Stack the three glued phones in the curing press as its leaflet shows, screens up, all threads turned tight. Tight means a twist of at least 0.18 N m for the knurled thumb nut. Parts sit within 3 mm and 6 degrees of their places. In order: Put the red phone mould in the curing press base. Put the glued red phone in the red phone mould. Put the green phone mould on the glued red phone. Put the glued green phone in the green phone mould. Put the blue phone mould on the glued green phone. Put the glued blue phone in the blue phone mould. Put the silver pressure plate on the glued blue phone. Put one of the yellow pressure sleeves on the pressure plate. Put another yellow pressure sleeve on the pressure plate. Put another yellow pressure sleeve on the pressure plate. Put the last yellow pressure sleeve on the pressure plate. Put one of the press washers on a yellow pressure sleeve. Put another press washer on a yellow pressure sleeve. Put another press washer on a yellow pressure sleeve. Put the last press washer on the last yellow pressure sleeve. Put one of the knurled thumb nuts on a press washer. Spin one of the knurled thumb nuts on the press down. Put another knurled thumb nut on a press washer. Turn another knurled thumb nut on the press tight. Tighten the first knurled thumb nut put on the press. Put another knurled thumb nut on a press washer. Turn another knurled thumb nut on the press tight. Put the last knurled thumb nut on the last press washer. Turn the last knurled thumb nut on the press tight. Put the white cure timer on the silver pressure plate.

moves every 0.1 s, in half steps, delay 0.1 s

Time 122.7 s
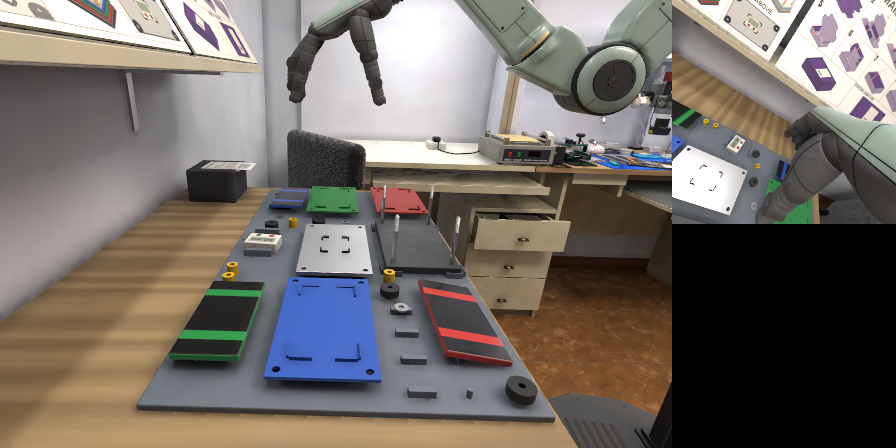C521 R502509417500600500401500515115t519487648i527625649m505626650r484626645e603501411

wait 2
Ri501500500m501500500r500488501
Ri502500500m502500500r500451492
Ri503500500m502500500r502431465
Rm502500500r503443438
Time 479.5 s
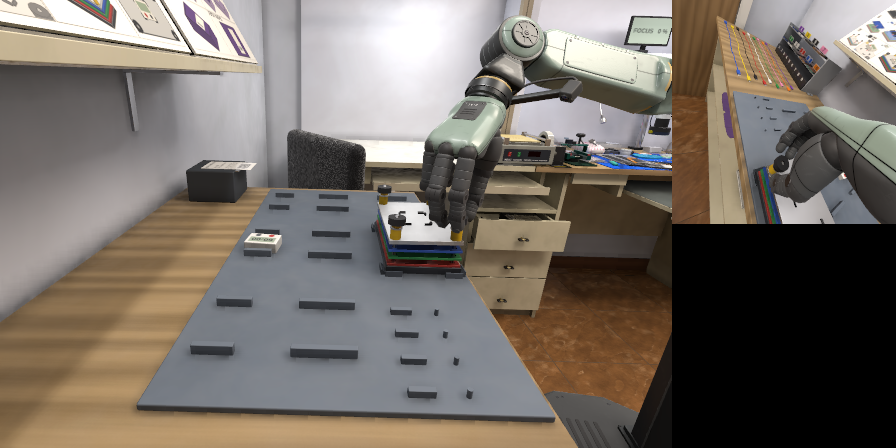C521 R548547381498600497430497429036t519529648i531583650m508584650r487548580e650499408

R497498500500430497500
R497498500500430500500
R499500501500430500500
R500502497503452500500
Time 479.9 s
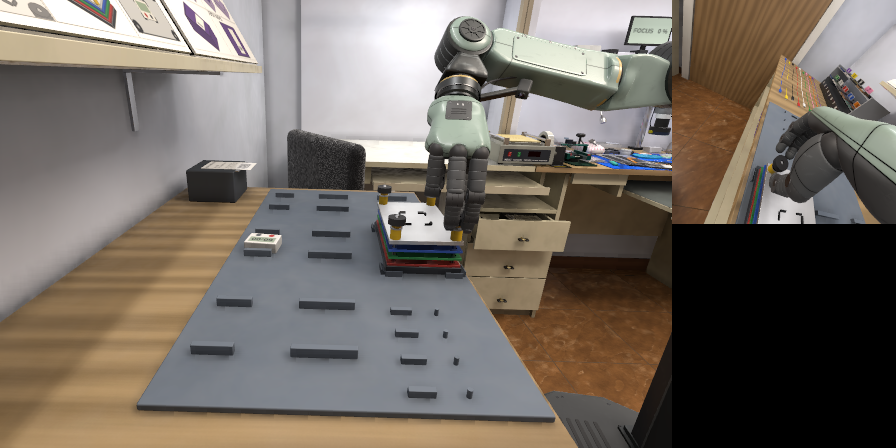C521 R547547381500600497481497402036t519529648i531583650m508584650r487548580e633497409

R500504494506482500500
R503504494506498500500
hold
hold
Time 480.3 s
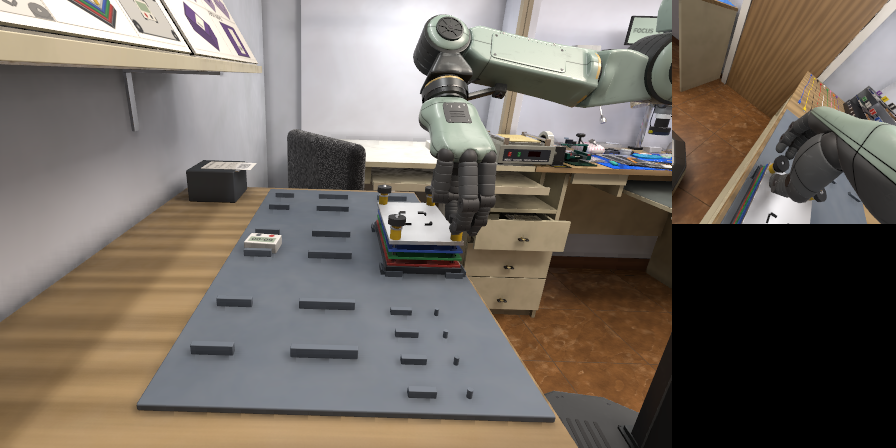C521 R547548381500600500502500400036t519529648i531583650m508584650r487548580e627496409

hold
hold
hold
R516500482
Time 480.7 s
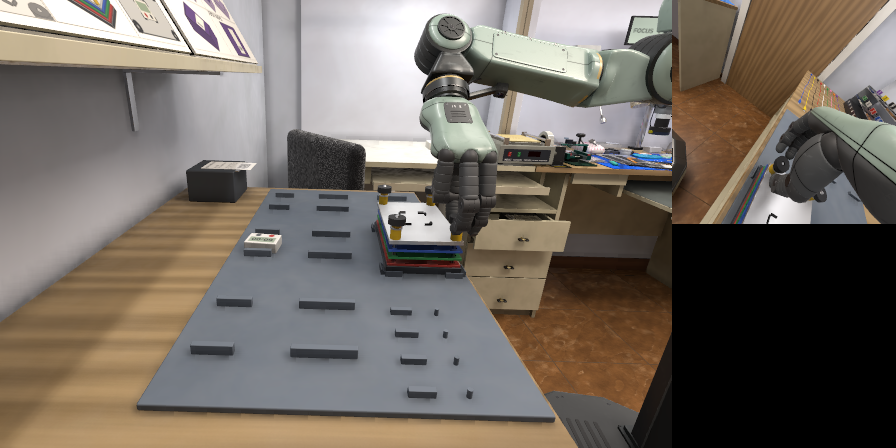C521 R547548381500600500502500400036t519529648i531583650m508584650r487548580e627496409

R529500467
R523500458
R507500454
R484500458t499506500
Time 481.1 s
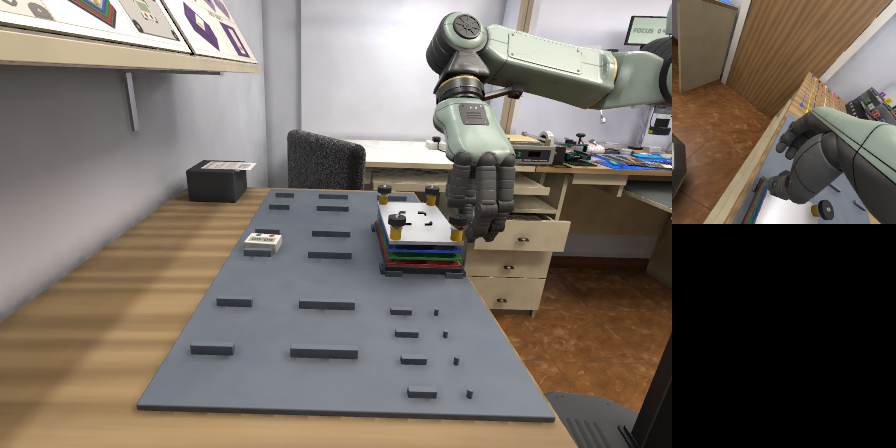C521 R551548376500600500502500400040t520525649i531583650m508584650r487548580e631497408

R465502470t497506500
R453500494t494505500
R454502520
R472502539t494497500
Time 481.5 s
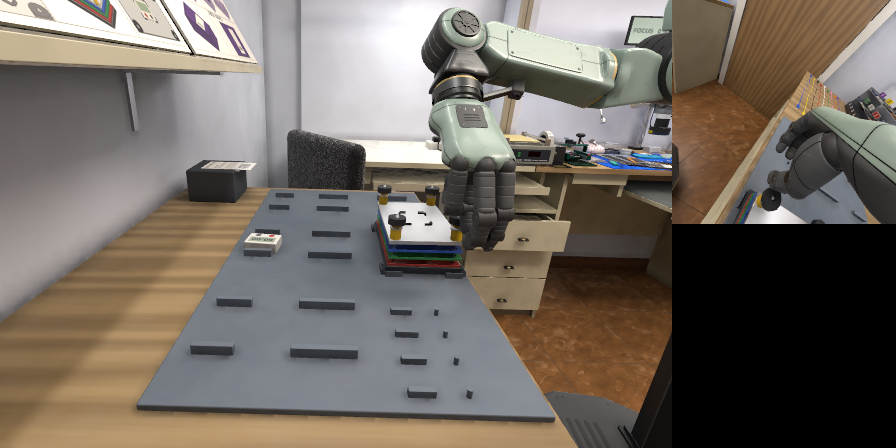C521 R546548369500600500502500400031t523534649i531583650m508584650r487548580e626496406

R496500545t496494500
R520500540t499493500
R533500526t501494500
R540502504t504495501
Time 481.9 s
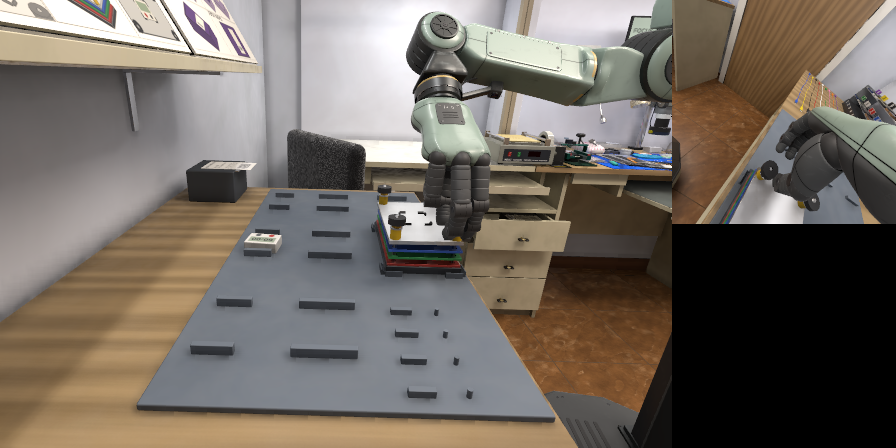C521 R544548377500600499502499400033t514531648i531583650m508584650r487548580e624495408

R538502483t506498501
R524500468t507502501
R509500459t506506500
R486502459t503508499
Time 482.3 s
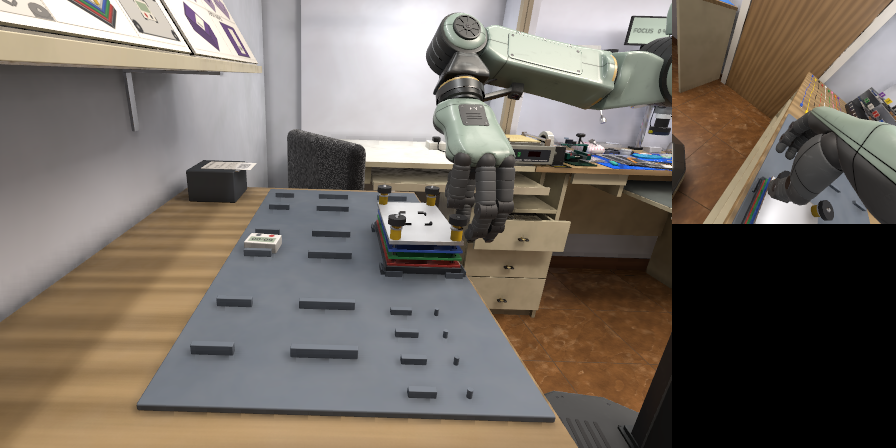C521 R551548375500600500502500400044t519521650i531583650m508584650r487548580e631497408

R465502467t500509499
R454500490t496508499
R454500517t492503499
R470500538t491498500
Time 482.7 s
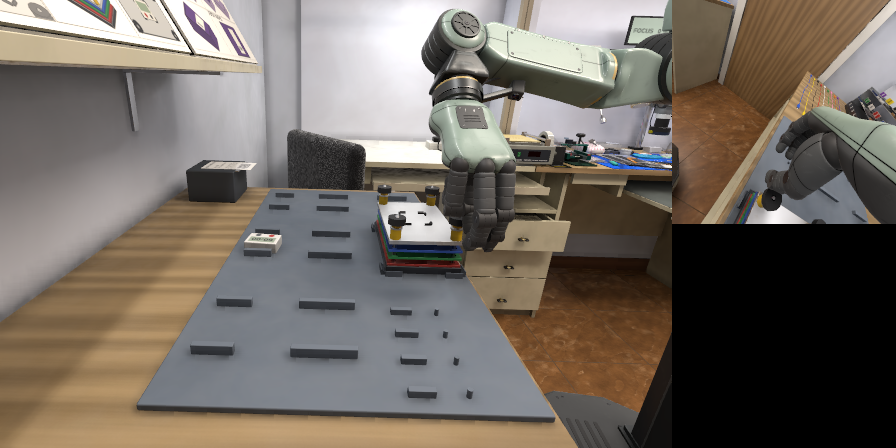C521 R547548369500600500502500400031t527534648i531583650m508584650r487548580e626496406

R494502547t493493501
R518502542t497490501
R535500527t500490501
R541500506t504492501
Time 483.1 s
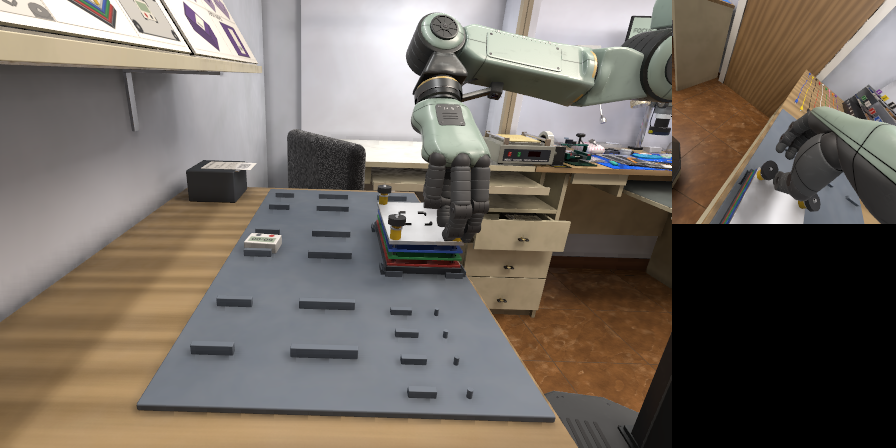C521 R544548377500600500502500400032t514533647i531583650m508584650r487548580e624495408

R539502485t505497501
R526502467t506501501
R508502456t505504501
R484500458t503508500
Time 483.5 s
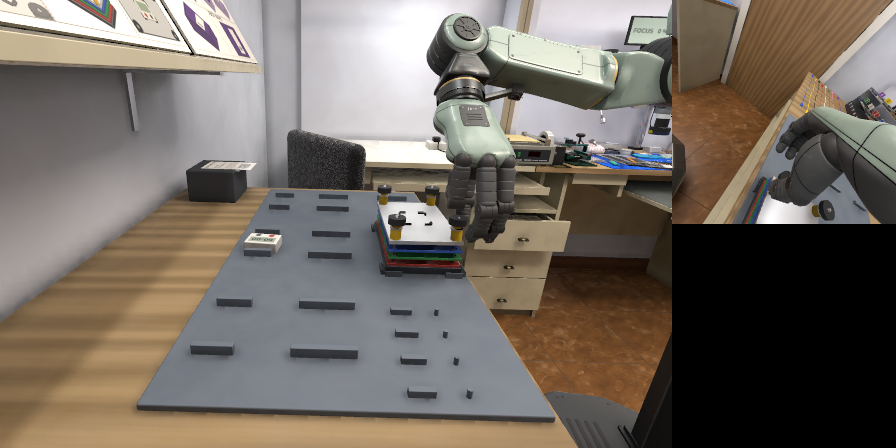C521 R551548375500600500502500400044t518520649i531583650m508584650r487548580e631497408

R465500467t500509499
R453500492t496508499
R450500519t493504499
R469502539t492498500
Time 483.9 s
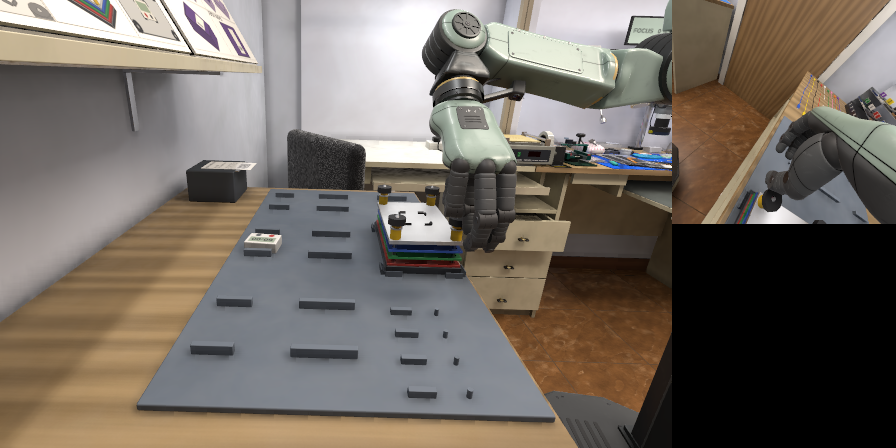C521 R547548369501600500502500400032t526533648i531583650m508584650r487548580e626496406

R493502548t494494501
R518502542t497491501
R535500527t500491501
R543500504t503493501
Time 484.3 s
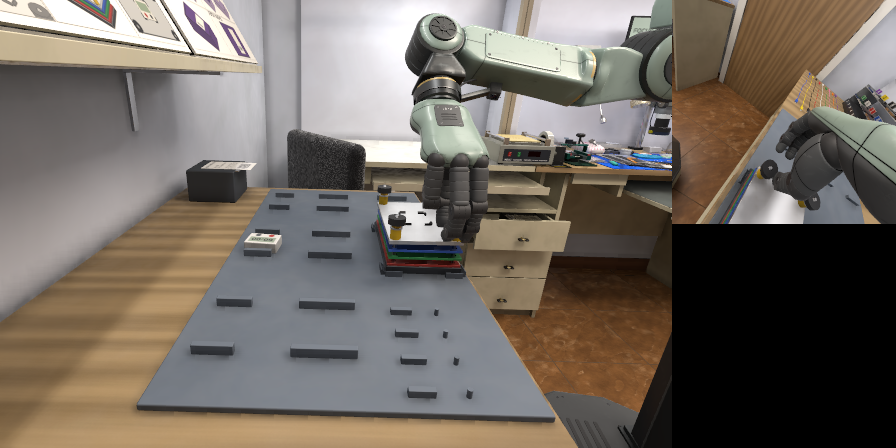C521 R544548377500600499502499400032t515533648i531583650m508584650r487548580e624495408

R540500483t505497501
R524500465t505501500
R507502457t504504500
R484502458t502507499
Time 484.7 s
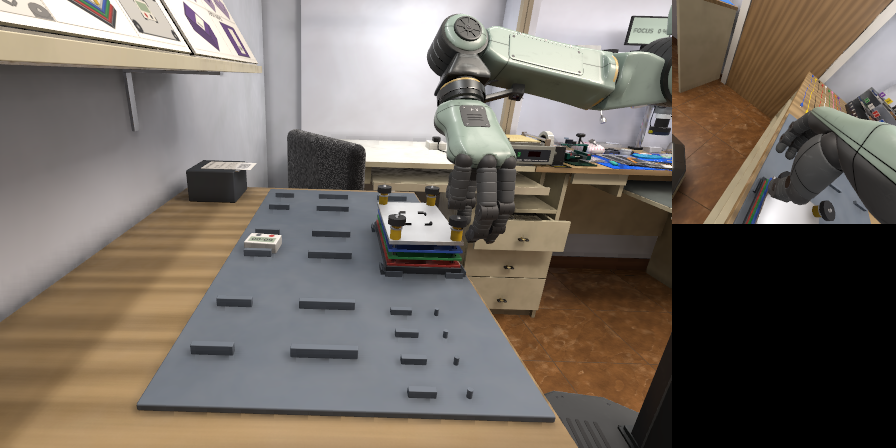C521 R551548375500600500502500400043t519521649i531583650m508584650r487548580e631497408

R464500466t499508499
R453498492t496507499
R451500520t493503500
R467502541t492498500
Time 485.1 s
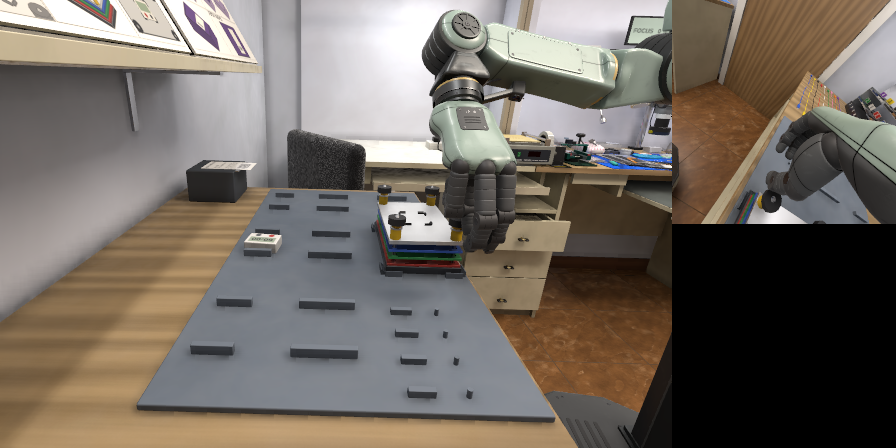C521 R547548368501600500502500400032t525533648i531583650m508584650r487548580e626496406

R492502550t493493501
R517500549t497492501
R532500541t500493501
R523500522t502495501
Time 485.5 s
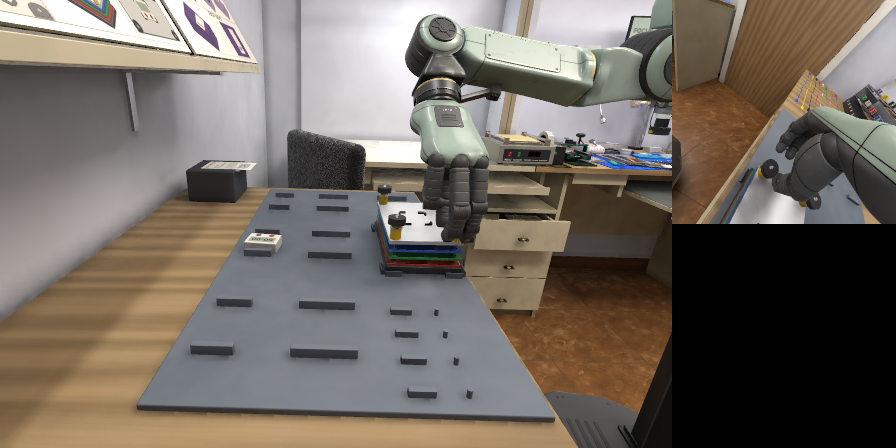C521 R544549378500600500502500400034t515531648i531583650m508584650r487548580e624495408

R507500507t503499500
Rt503501500
hold
R499500499t501501500
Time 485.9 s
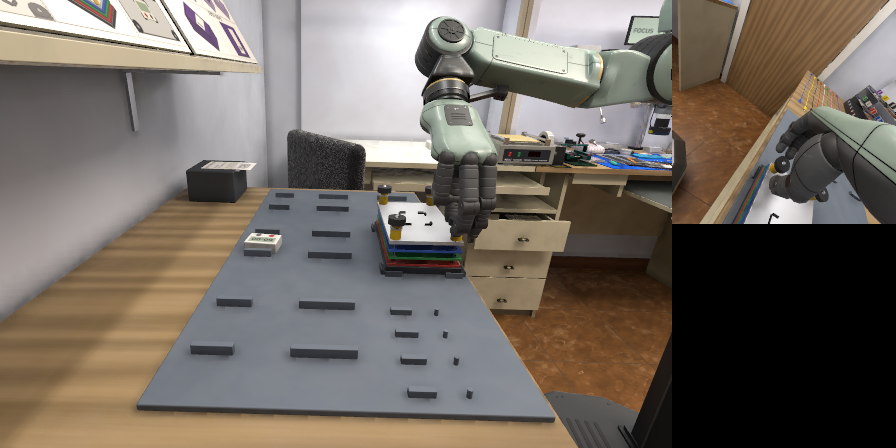C521 R547549381500600500502500400037t519527649i531583650m508584650r487548580e627496409

hold
R500498500t500503500i499496500m500497500
R499496504t500507500i499492500m500493500
R499496504t500510500i500490500m500490500
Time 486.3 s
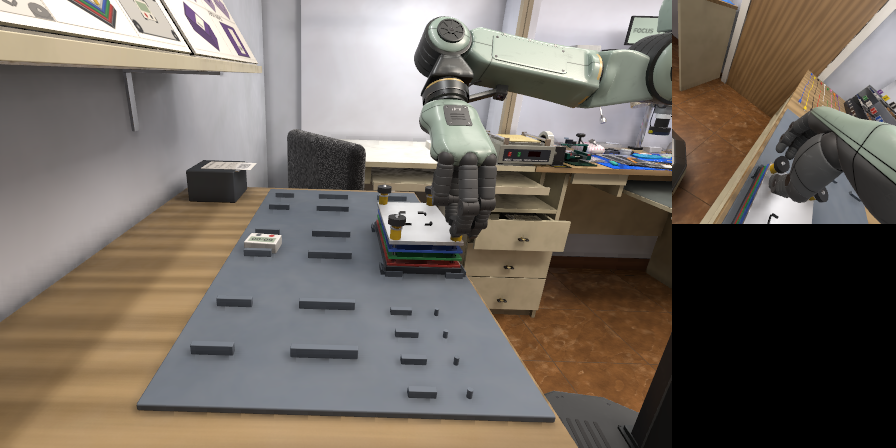C521 R547549381500600500502500400036t519528649i531583650m508584650r487548580e627496409

R500498503t500511500i500494500m500489500
Rt500506500i500494500m500495500
Rt501505498i499495498m500497498
Rt502520493i498488496m499490495r500501497
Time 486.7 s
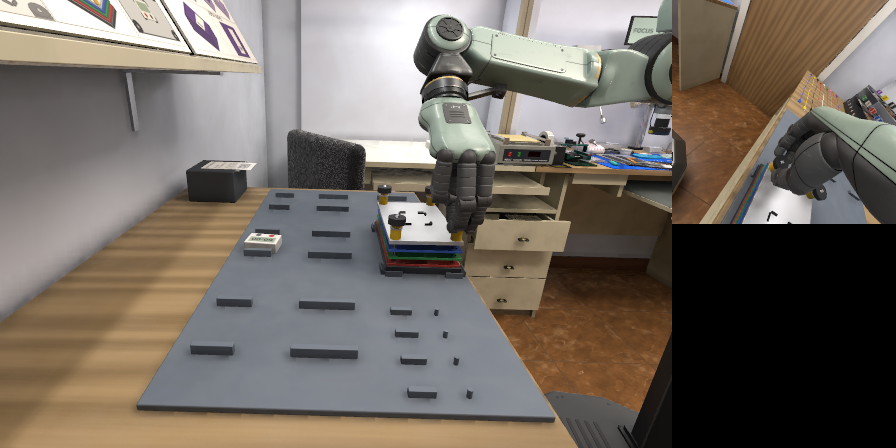C521 R547548381500600500502500400019t519537649i531575651m508574651r487548580e627496409

Rt504533486i497482493m499484492r500500496
R501500501500508500500t504537484i497480492m499482491
R500500500500522500500t504537484i497479492m499481491r500500497
R500500500500544500500i496479492r500500497
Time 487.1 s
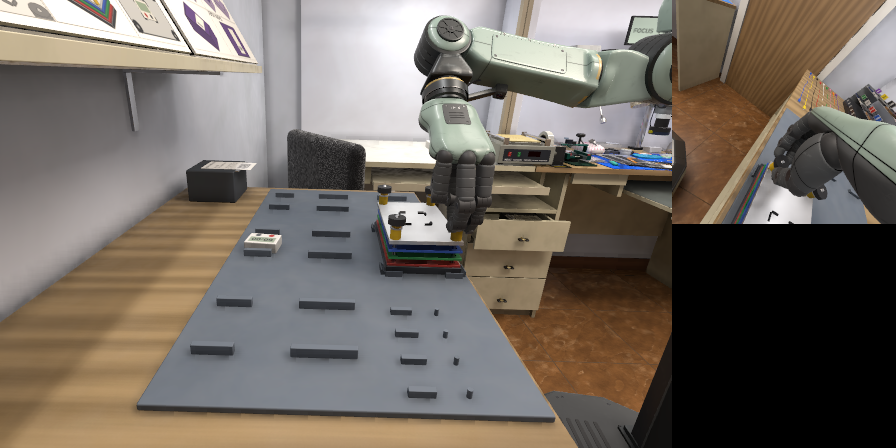C521 R547548381500600500499500400015t520539648i531573650m508573649r487548576e627496409

R503500500501568501500r500500497
R503500500501578501500t507536484r500501497
R500500500500576500500r500501497
R499500501500570500500
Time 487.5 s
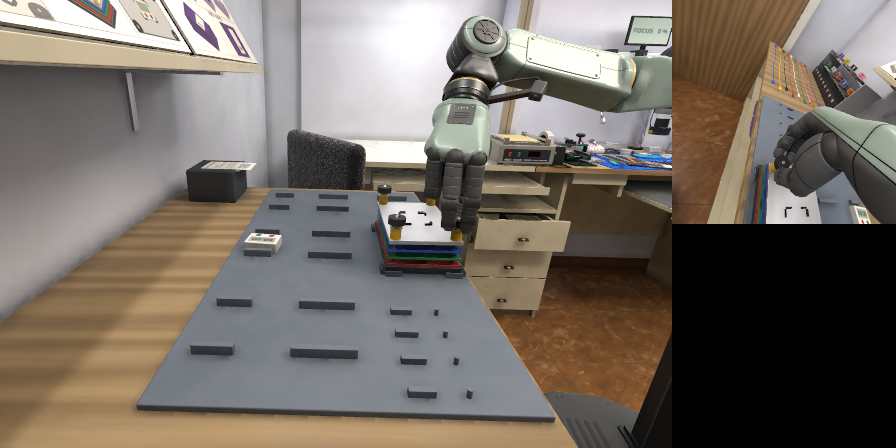C521 R547548381500600500455500411013t515540648i531571650m508573649r487549572e642498408

R499500501500564503500t510535485i496483493m499483492r500501497
R500500500501560501500t510534486
R500500500501558501500
R499500501501554501500t510533486m499484492r500502499
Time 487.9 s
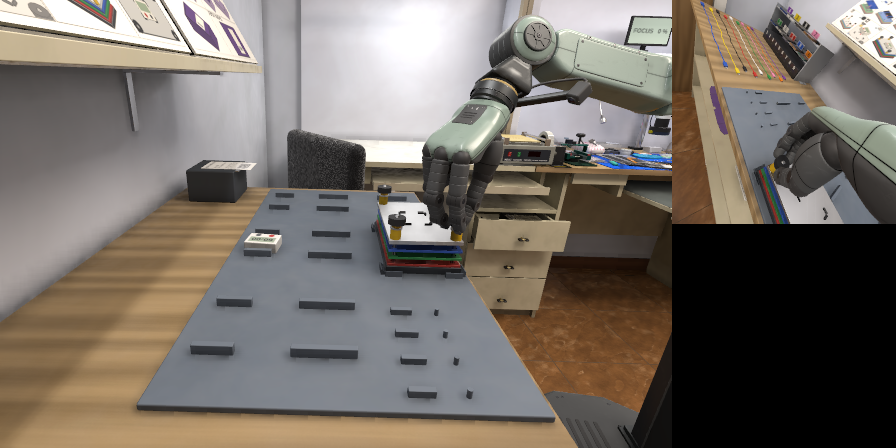C521 R547548381501600500418500443013t516540648i531571650m508573649r487550569e654499408

R499498501500550500500t510532487m499484493
R499500501500550500500m499485493
R499500501501552501500
R500498500501552501500
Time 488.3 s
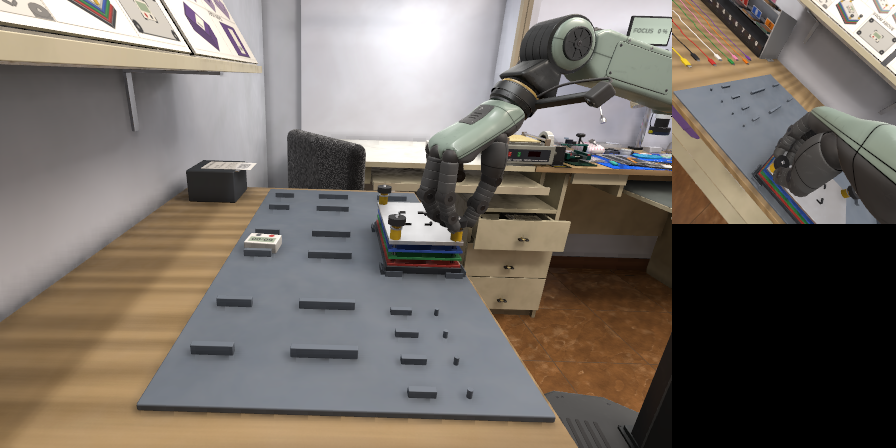C521 R547548381500600500402500480013t517539648i531571650m507572649r487552568e659498410

R499500501500550500500
R499500501500552500500t509531488i497483494m500486494
R499498501500556500500i497484494
R499500501501558499500t510532486i496483493m500486493
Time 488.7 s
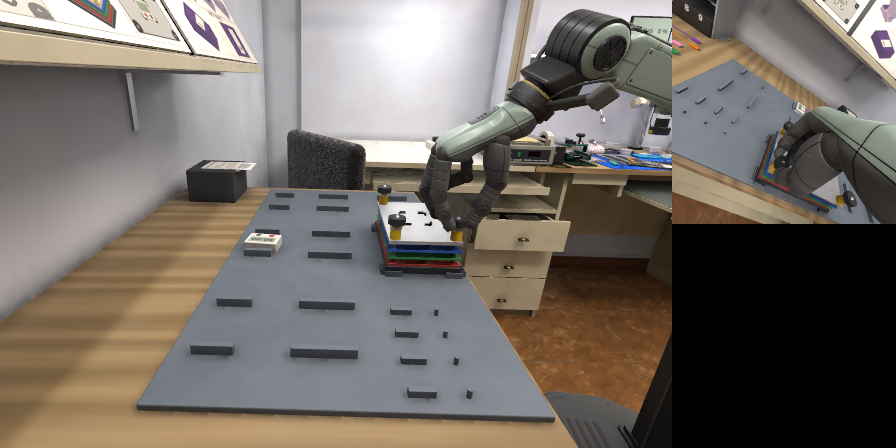C521 R547548381500600500401500513013t517539648i531571650m507572649r487552568e658498411

R499500501501562499500t510531487
R500500500500570497500m500486494
R500500500500576497500
R500500500501582499500t511533486m500486493
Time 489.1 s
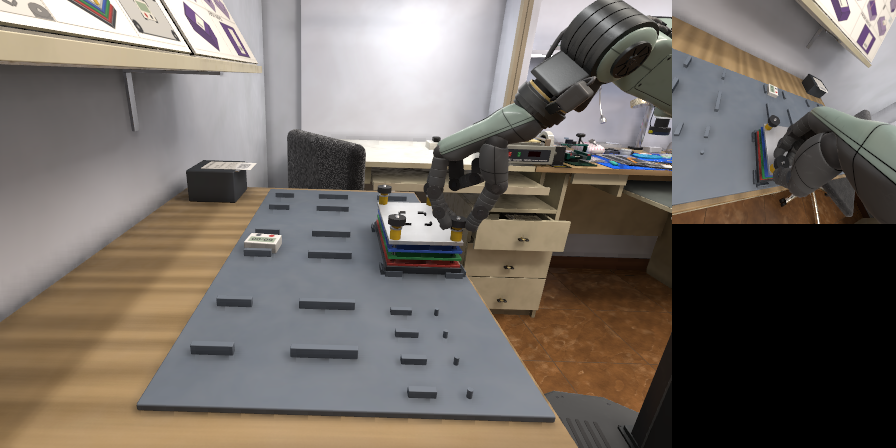C521 R547548381499600500421500562013t517539648i531571650m507572649r487552568e649499407

R500498500501576499500t508524492i497488496m500490496
R500498500500546497500t502507498i499496499m500497499
R500498500500516497500t500499500i500501500m499500500
Rm500500499
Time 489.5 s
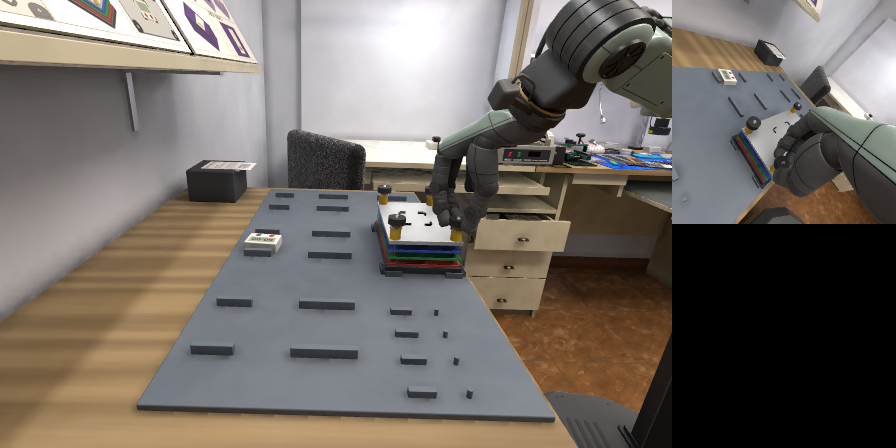C521 R547548380499600500460499592015t516539648i531572650m508573650r487552568e637497400

R501500501t501500500i500501500m500500499
Rt501500500i500501500m500501500
Rt501498500i500503500m500503500
Rt502495500i499507500m500506500r500498504
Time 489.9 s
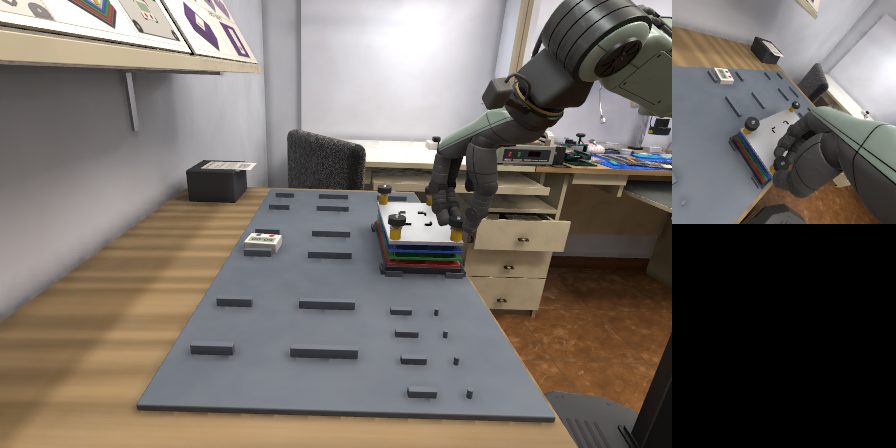C521 R547548381499600500461500592019t516536648i531573650m507574649r487552568e636497399

Rt503496500i499507499m501506500r500499506
Rt502498500i500503499m501503500r500499506
Rt501500500i501500500m501500500r500499506
R500498500i500499500r500498505
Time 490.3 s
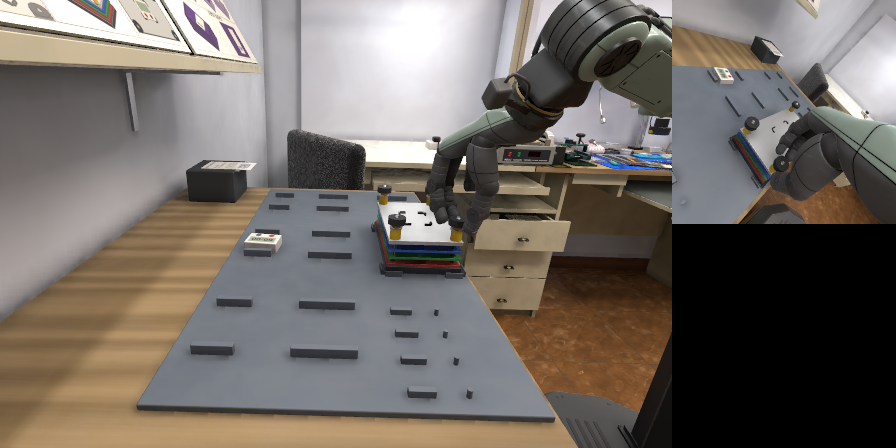C521 R547548381500600500461500592029t519532648i531580649m508580650r487551573e636497399

Rr500498504
R500500500
R500502500r500500502
Rr500500501
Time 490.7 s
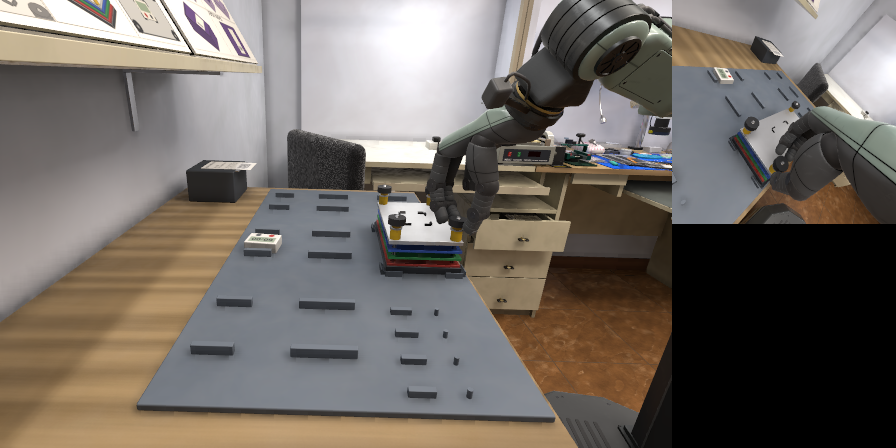C521 R547548381500600500461500592028t519532648i531579649m508579649r487548579e636497399

hold
hold
R500500500500484500500
R500500500500466500500
R501500501500446500500
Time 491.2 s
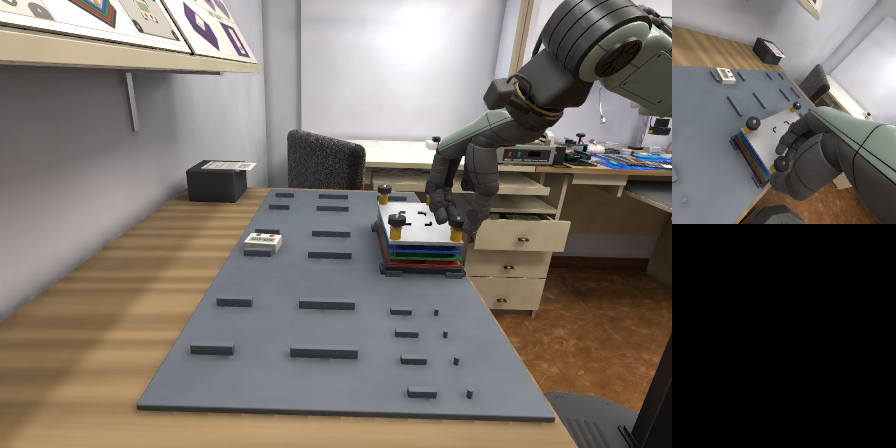C521 R547548380500600500457500590028t519532648i531579649m508579649r487548580e637498400

R501500501500428500500
R503500503499424501500
R501498501499430501500
R499498501499436501500
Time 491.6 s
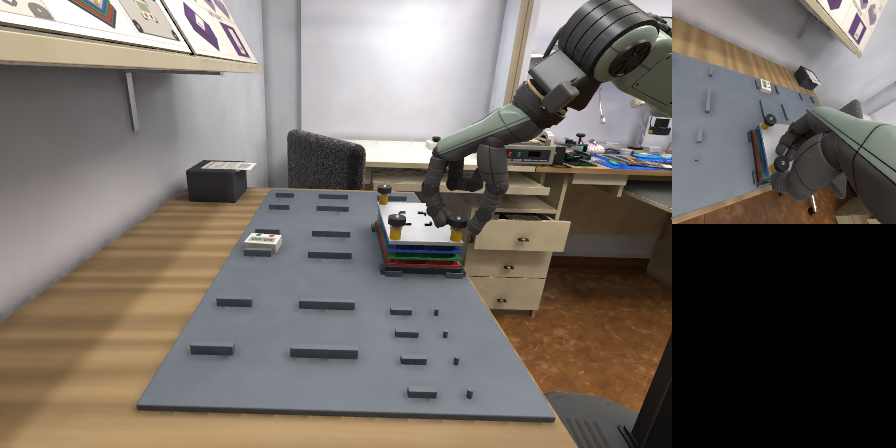C521 R547548381501600500424500565028t519532648i531579649m508579649r487548580e649499407

R499500501499440501500
R500500500499444501500
R500500500499448501500
R501500501499450501500
